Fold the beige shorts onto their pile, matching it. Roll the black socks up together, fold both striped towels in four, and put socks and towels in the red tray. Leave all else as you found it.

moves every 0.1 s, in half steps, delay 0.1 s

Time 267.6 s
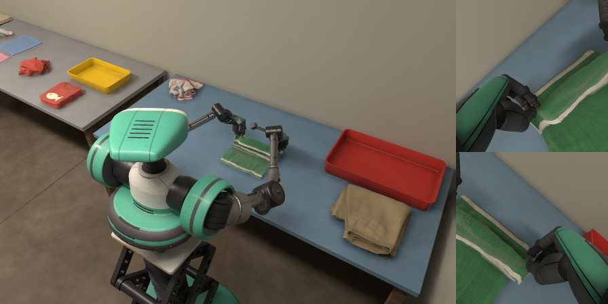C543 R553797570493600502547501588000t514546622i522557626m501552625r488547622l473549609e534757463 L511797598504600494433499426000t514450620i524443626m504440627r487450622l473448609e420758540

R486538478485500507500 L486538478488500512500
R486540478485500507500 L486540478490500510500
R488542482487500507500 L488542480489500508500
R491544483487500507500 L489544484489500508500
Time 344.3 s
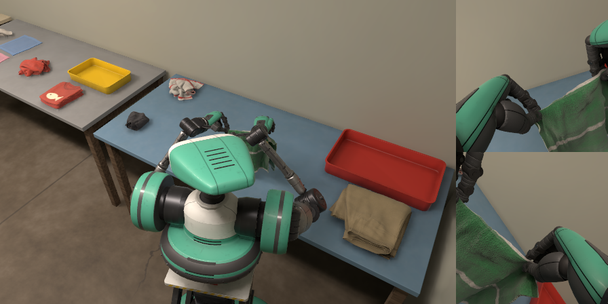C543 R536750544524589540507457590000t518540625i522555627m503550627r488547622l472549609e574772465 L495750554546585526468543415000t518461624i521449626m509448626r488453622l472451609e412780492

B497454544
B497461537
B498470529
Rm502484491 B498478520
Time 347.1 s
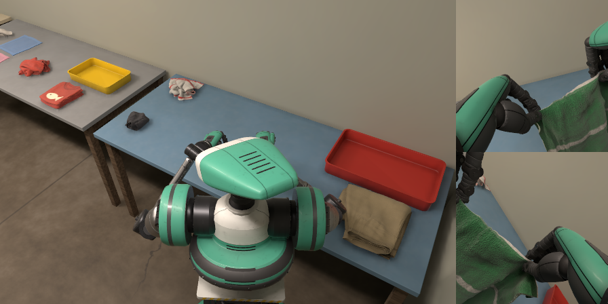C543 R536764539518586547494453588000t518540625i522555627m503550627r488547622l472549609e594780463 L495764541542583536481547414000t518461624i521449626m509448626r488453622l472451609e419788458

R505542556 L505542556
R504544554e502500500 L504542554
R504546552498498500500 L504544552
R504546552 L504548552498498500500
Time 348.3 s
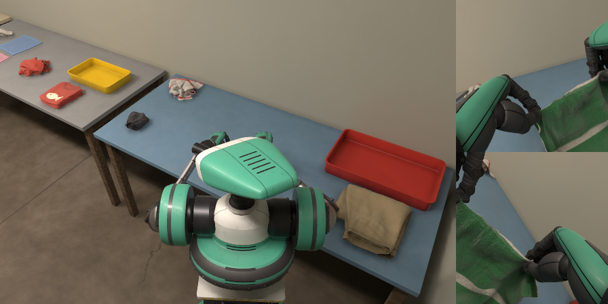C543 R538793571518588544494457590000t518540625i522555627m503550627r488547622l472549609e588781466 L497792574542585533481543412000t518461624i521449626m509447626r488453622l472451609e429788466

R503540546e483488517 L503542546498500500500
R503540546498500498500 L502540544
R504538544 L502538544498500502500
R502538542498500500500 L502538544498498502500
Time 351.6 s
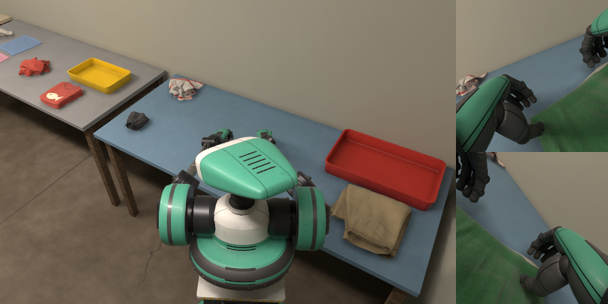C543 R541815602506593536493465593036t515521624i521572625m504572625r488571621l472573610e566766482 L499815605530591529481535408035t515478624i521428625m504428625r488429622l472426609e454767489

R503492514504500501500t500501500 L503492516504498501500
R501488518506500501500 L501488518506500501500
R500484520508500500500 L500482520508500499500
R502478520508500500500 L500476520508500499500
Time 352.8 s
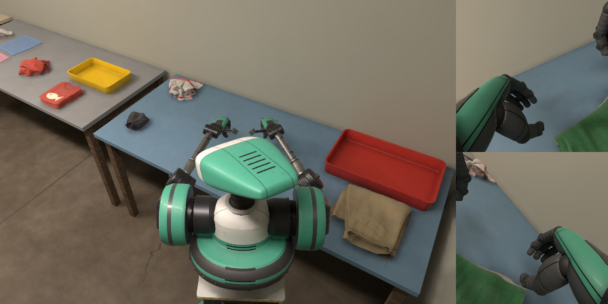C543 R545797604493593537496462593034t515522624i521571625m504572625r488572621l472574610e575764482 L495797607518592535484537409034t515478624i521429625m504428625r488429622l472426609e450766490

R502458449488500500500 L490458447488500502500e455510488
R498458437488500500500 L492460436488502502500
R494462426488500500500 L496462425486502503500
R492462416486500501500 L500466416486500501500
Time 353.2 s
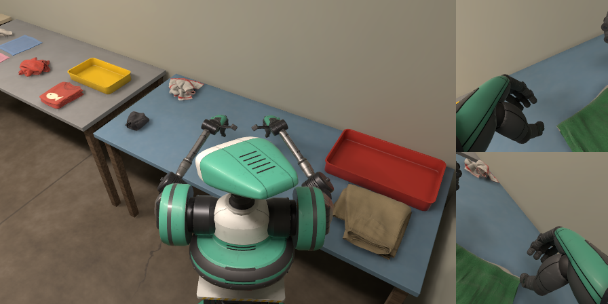C543 R546789593492595530496469595034t515522624i521571625m504572625r488572621l472574610e584766479 L493788597515595529484531406034t515478624i521429625m504428625r488429622l472426609e441769487

R488468407486500499500 L503468408486500501500
R486472407487500498500 L503472408488502500500
R488482439492500500500 L502482436492502501500
R495492474 L501494473
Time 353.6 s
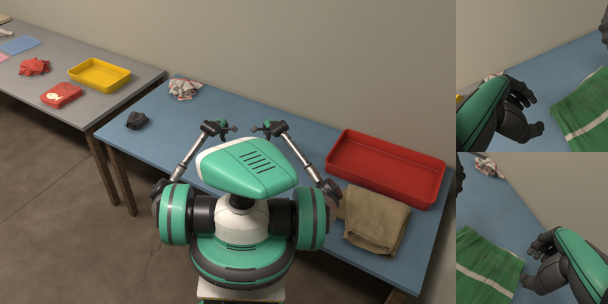C543 R544782575493597523496477597034t515522624i521571625m504572625r488572621l472574610e592770473 L493782579514597521484523404034t515478624i521429625m504428625r488429622l472426609e434773483

hold
hold
hold
L500498498
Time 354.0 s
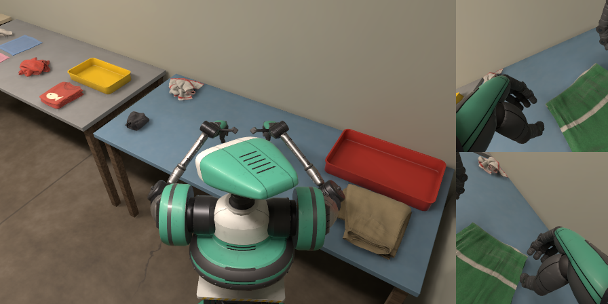C543 R543781572492598521496479598034t515522624i521571625m504572625r488572621l472574610e593770472 L493781576514597519483521404034t515478624i521429625m504428625r488429622l472426609e433774482

hold
R498498500
R498498500
hold
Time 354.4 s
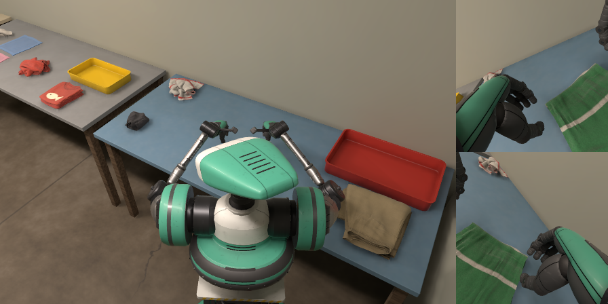C543 R543781572492598521496479598034t515522624i521571625m504572625r488572621l472574610e593770472 L493781576514597519483521404034t515478624i521429625m504428625r488429622l472426609e433774482

hold
hold
B500502498
B499507493
B499512487
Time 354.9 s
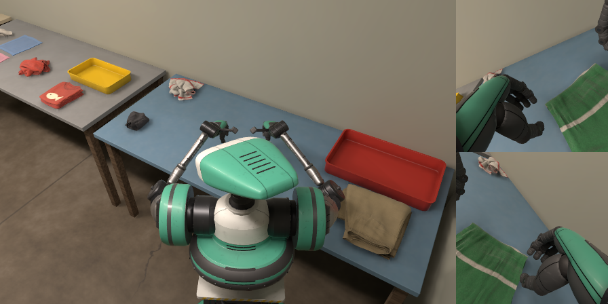C543 R543781572492598521497479598034t515522624i521571625m504572625r488572621l472574610e592770472 L493781576514597519483521404034t515478624i521429625m504428625r488429622l472426609e433774482

B499517482
B499522478
B498528473
B498532468
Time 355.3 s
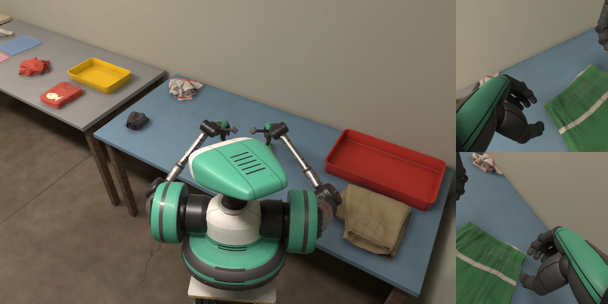C543 R544781570493598521502479598034t515522624i521571625m504572625r488572621l472574610e589770469 L495781576515597518478521405034t515478624i521429625m504428625r488429622l472426609e430774485

B498537463
B498541458
B497545454
B497549450
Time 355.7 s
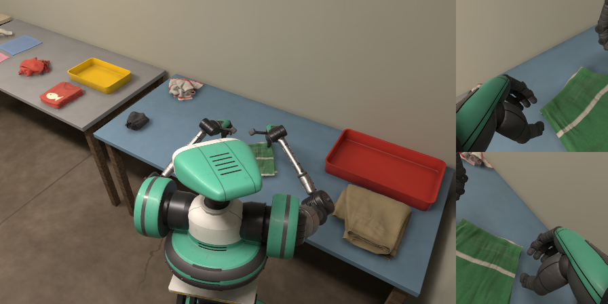C543 R546781566496598522512479597034t515522624i521571625m504572625r488572621l472574610e580770461 L497781577517597517468521408034t515478624i521429625m504428625r488429622l472426609e423774493

B497553446
B498557443
B498559440
B498562437
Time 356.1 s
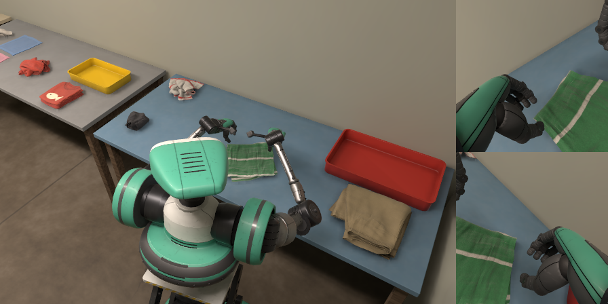C543 R547781559499597522527479594034t515522624i521571625m504572625r488572621l472574610e566770450 L501781578519597514454521414034t515478624i521429625m504428625r488429622l472426609e416774506

B498564434
B498566433
B498568431
B498570430
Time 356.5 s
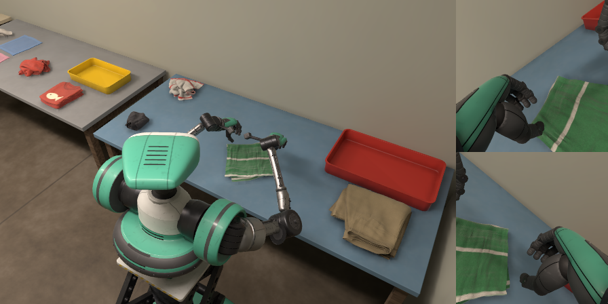C543 R548781551503598522543479588034t515522624i521571625m504572625r488572621l472574610e547770441 L506781578521597510439521423034t515478624i521429625m504428625r488429622l472426609e409774522

B498571429
B498571429
B498570428
B498570428
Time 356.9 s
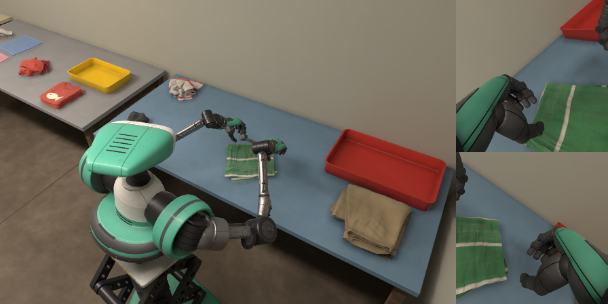C543 R547781542507598521560479577034t515522624i521571625m504572625r488572621l472574610e524770435 L511781577523597506425521437034t515478624i521429625m504428625r488429622l472426609e405774542

B498570429
B498569430
B498567432
B498566433
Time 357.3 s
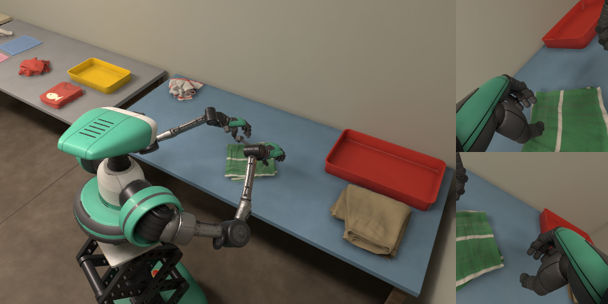C543 R544781534511598519574479564034t515522624i521571625m504572625r488572621l472574610e501770433 L516781575524597501414521453034t515478624i521429625m504428625r488429622l472426609e405774561

B498564436
B498561438
B498558441
B497555444
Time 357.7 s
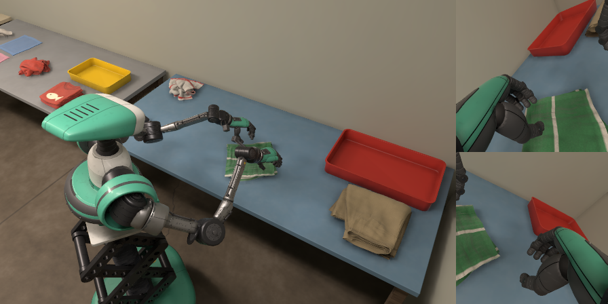C543 R541781527515598517584479550034t515522624i521571625m504572625r488572621l472574610e479770435 L520781573523597497407521469034t515478624i521429625m504428625r488429622l472426609e409774579

B497551448
B498547452
B498543456
B498540460
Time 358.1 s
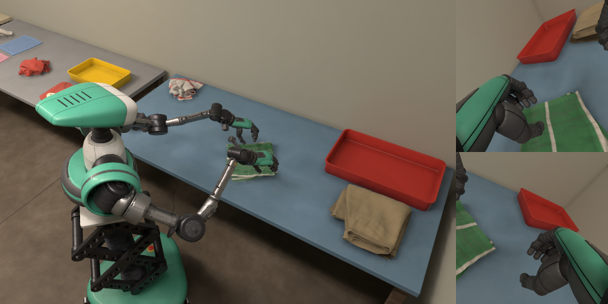C543 R537781522517598514590479537034t515522624i521571625m504572625r488572621l472574610e462770440 L523781570523597494404521482034t515478624i521429625m504428625r488429622l472426609e414774593

B498535465
B498530469
B498525474
B498520479
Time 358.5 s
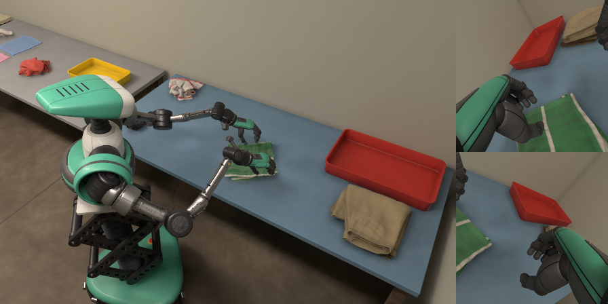C543 R534781519518598513594479528034t515522624i521571625m504572625r488572621l472574610e451770445 L525781568522597491403521492034t515478624i521429625m504428625r488429622l472426609e419774602

B499515485
B499510490
hold
hold
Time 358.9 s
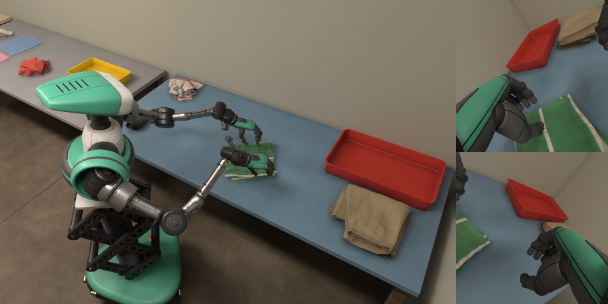C543 R533781518519598512595479525034t515522624i521571625m504572625r488572621l472574610e446770448 L525781567522597491402521496034t515478624i521429625m504428625r488429622l472426609e421774606

hold
hold
hold
hold
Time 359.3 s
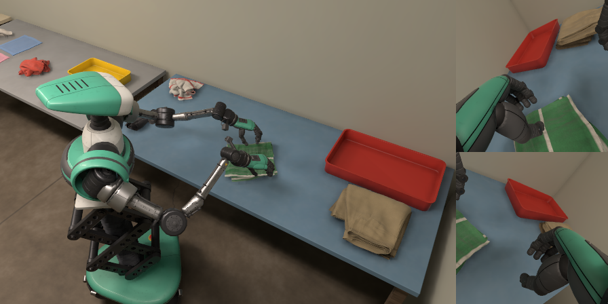C543 R533781518519598512595479525034t515522624i521571625m504572625r488572621l472574610e446770448 L525781567522597491402521496034t515478624i521429625m504428625r488429622l472426609e421774606

R492508542500504502500t500495500i500505500m500505500r500505500l501505500 L501508536501502504500t500505500i500495500m500496500r500495500l500495500
R483518583501508506500 L503518571501504506500m500495500
R478526608500510508500 L503526593500506508500
R481528603500512508500 L503530589500506508500
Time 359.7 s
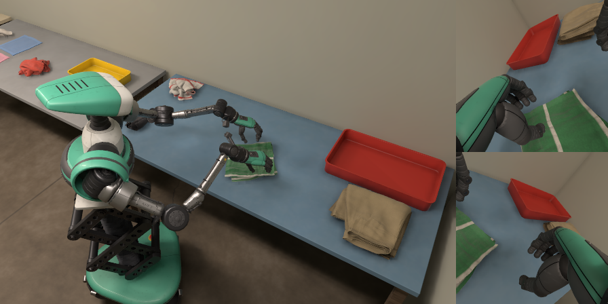C543 R531783528516598512596482521043t515518624i521576625m504576625r487576621l473578610e447771454 L526783576519598491402519498042t515482624i521425625m504424625r488424622l472422609e420773609

R483530591500512508500 L503532579500506508500
R485532580501512508500 L502534567500506508500
R486534568501510508500 L503534558500504508500
R489538559501510506500 L504536552501504508500
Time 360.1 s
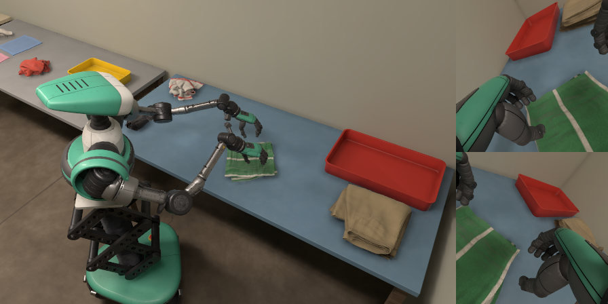C543 R528790546511599511598487513044t515518624i521576625m504577625r487577621l473578610e448770470 L526790591512599489401513502044t515483624i521424625m504423625r488424622l472421609e417772614

R491538549499510506500 L502538542501506508500
R493540538501510508500 L502540532501506508500
R496540523501510508500e497494527 L502542520501504508500
R498544511501508508500e502492512 L502544510501504508500
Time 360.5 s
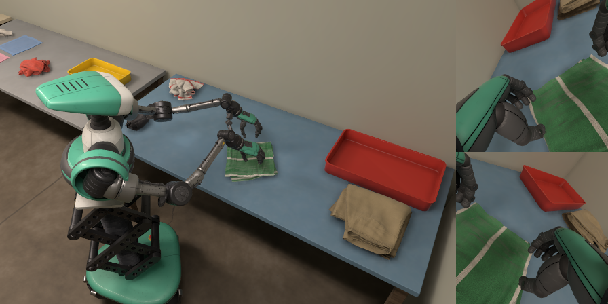C543 R526798555506599511600493506044t515518624i521576625m504577625r487577621l473578610e447769480 L526798599507599489400507506044t515483624i521424625m504423625r488424622l472421609e417771615

R500548502499506506500e505492503 L500548502500502508500
R500554500499502506500e500498502 L500554500499502506500
R500554500499500506500e500498502 L500554500501500506500
R500548500501500506500e502494500 L500548500
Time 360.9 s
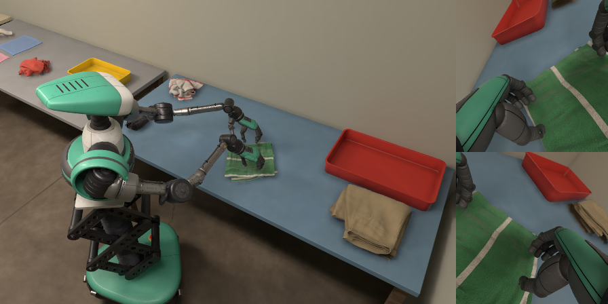C543 R526808556502599510600498503044t515518624i521576625m504577625r487577621l473578610e448768482 L526808600501599489400502508044t515483624i521424625m504423625r488424622l472421609e418771613

R500540500e502496500 L500540500501500504500
R500534498e502498500 L500536498500500502500
R500530500e502498500 L498530498
R500524500e502498500 L498526500
